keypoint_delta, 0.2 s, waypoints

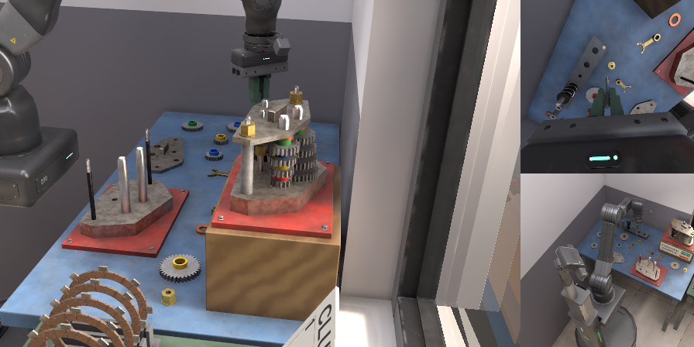R 9 394 1138, 1 100 0, -84 1 -55, 9. Base. Camera 566, 1 44 90, 100 -3 0

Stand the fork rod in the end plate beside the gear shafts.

R447497465491500493507500504 B500500500
